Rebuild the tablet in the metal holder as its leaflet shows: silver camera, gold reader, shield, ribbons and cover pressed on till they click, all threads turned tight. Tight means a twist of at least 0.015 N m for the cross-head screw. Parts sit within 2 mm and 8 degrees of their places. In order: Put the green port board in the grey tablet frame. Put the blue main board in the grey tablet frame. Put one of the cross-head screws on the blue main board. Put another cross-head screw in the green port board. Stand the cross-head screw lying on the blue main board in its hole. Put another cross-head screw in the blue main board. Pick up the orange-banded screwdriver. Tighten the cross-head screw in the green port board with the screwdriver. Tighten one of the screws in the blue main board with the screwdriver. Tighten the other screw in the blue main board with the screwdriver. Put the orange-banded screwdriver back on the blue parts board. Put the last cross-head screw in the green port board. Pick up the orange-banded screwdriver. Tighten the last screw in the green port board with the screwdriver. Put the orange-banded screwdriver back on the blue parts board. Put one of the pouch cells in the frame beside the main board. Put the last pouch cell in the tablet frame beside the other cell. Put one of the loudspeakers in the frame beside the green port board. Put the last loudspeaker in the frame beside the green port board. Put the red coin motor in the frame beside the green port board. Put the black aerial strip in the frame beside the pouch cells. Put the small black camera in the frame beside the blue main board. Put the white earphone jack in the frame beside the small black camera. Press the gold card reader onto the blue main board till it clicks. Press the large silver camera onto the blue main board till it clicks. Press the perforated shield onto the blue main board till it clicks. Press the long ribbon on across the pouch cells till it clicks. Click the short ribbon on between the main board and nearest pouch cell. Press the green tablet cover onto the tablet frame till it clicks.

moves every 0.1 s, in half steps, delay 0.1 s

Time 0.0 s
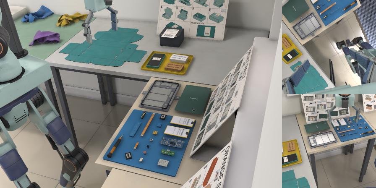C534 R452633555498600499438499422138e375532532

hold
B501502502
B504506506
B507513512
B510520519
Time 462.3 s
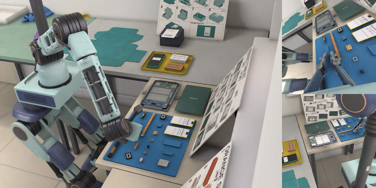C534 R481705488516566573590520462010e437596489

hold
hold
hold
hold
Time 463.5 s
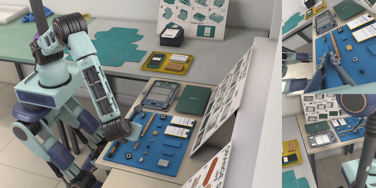C534 R481705488516566573590520462010e437596489

hold
hold
hold
hold
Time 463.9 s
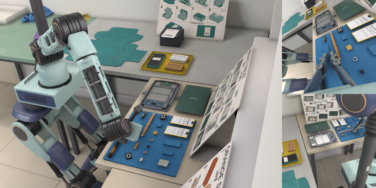C534 R481705488516566573590520462010e437596489

hold
hold
hold
hold
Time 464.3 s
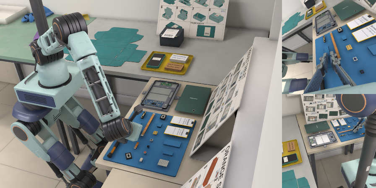C534 R481705488516566573590520462010e437596489

hold
hold
hold
hold
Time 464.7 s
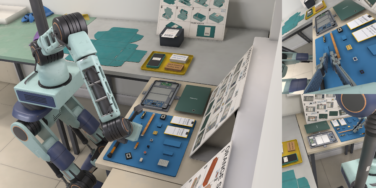C534 R481705488516566573590520462010e437596489

hold
hold
hold
hold
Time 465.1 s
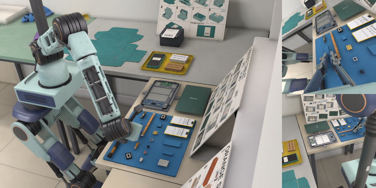C534 R481705488516566573590520462010e437596489

hold
hold
hold
hold
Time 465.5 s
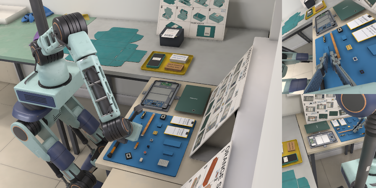C534 R481705488516566573590520462010e437596489

hold
hold
hold
hold
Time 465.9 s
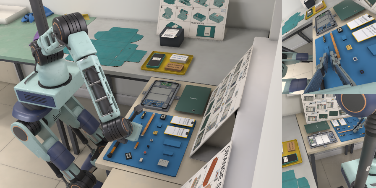C534 R481705488516566573590520462010e437596489

hold
hold
hold
hold
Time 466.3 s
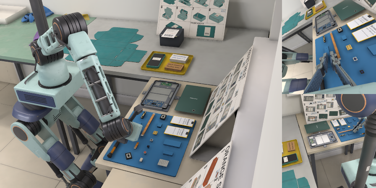C534 R481705488516566573590520462010e437596489

hold
hold
hold
hold
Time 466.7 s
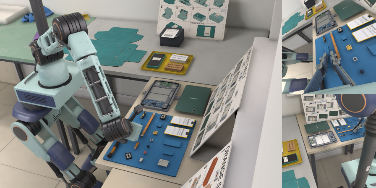C534 R481705488516566573590520462010e437596489

hold
hold
hold
hold
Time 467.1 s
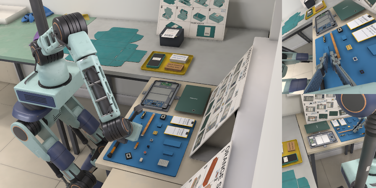C534 R481705488516566573590520462010e437596489

hold
hold
hold
hold
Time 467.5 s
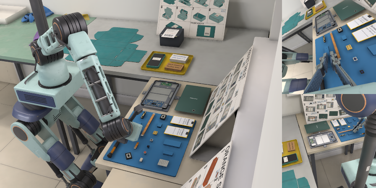C534 R481705488516566573590520462010e437596489

hold
hold
hold
hold
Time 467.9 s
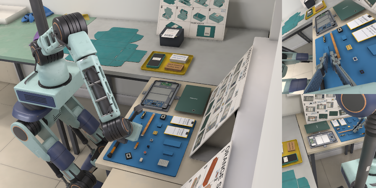C534 R481705488516566573590520462010e437596489

hold
hold
hold
hold
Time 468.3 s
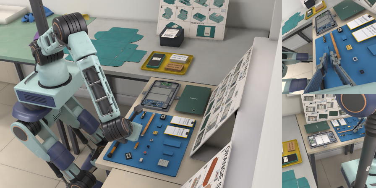C534 R481705488516566573590520462010e437596489

hold
hold
hold
hold
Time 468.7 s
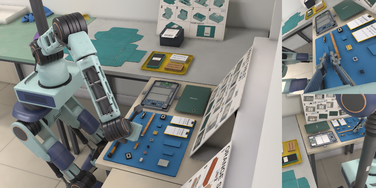C534 R481705488516566573590520462010e437596489

hold
R500500500502496501500
R500498500503492499500e511512501
hold
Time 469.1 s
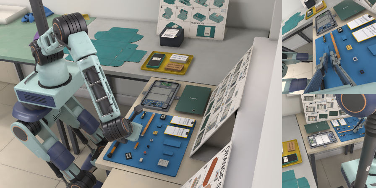C534 R481705488515565574591520464010e439598489

hold
hold
hold
hold
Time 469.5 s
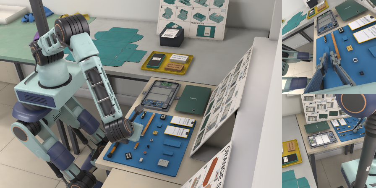C534 R481704488514565575592520466010e439598489

hold
hold
hold
hold
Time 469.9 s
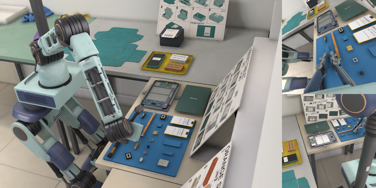C534 R481704488514565575592520465010e439598489

hold
hold
hold
hold
